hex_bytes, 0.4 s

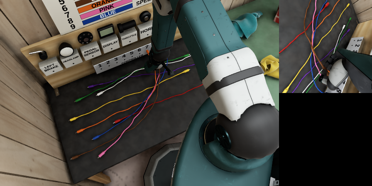R 60 883 575, 48 76 44, -84 54 -2, 1, tips 18 34 107, 19 55 108, 7 45 62. Base. Camera 990, -4 90 44, 100 4 0

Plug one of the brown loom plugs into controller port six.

5CC9F97F67B07264CEFF58018277E77FD7E67E5800800800800800800
